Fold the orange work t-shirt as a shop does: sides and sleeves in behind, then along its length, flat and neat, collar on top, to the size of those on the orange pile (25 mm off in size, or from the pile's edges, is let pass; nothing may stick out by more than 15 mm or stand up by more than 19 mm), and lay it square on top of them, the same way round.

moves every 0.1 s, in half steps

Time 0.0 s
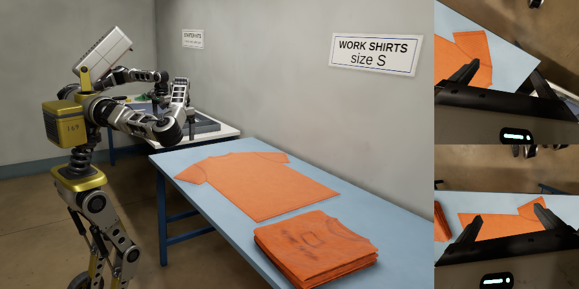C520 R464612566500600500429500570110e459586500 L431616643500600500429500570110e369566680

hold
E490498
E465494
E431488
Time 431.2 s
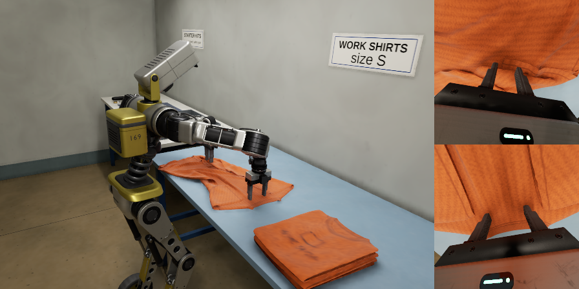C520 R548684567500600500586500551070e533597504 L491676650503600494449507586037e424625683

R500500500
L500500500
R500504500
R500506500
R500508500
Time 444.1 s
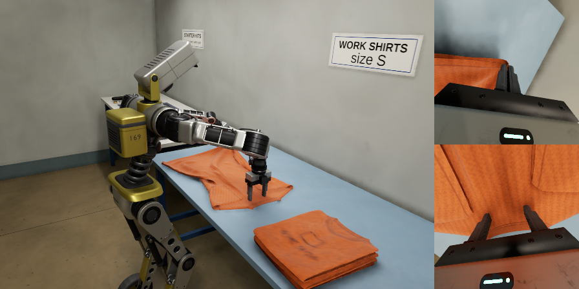C520 R548685567500600500586500551070e533597505 L521672718553579532568438540002e422618687

L519526512506500490500
L517524511505500492500
L512514507503500495500
hold
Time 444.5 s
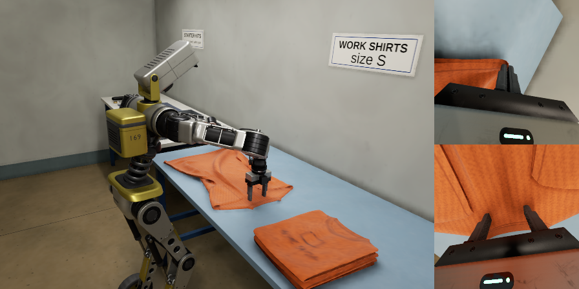C520 R548685567500600500586500551070e533597505 L525677720558574534564433537002e425621685

L500502500
hold
hold
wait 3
L498502503
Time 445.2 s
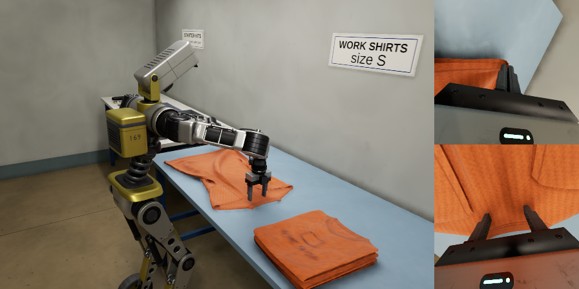C520 R548685567500600500586500551070e533597505 L525677720558574534564433537002e425621685

L496502507
L495504508499500497500
L494504510
L493506512501500498500
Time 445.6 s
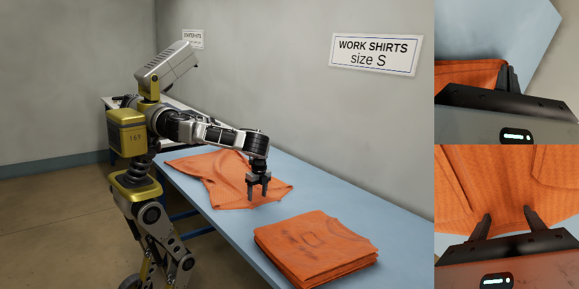C520 R548685567500600500586500551070e533597505 L524677722558574534563432538002e423622685

L493504512
L493504512
L492506514501498498500
L492506514
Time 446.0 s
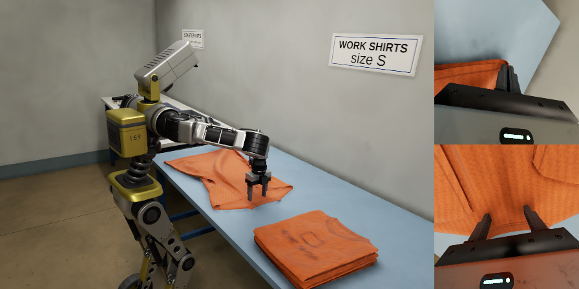C520 R548685567500600500586500551070e533597505 L522678725559573535563432537002e422622686

L493506512501500498500
L494504510
L492504509
L493504507501500498500
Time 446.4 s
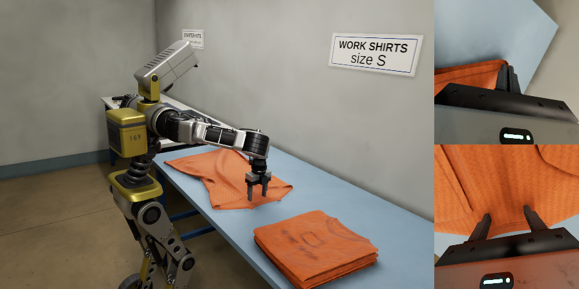C520 R548685567500600500586500551070e533597505 L520679727560572535562431537002e421622686

L496504507
hold
L501502503
hold
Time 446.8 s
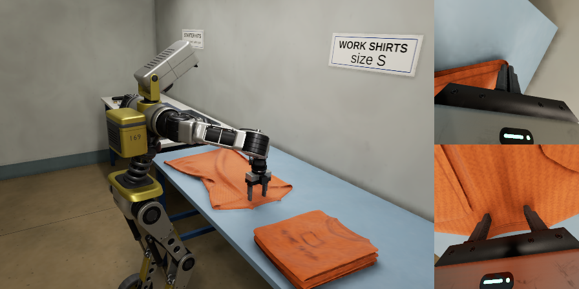C520 R548685567500600500586500551070e533597505 L519680728560572535562430537002e420623686

hold
hold
R501486503500502500490
R501472506500504500490
R502464508500506500490
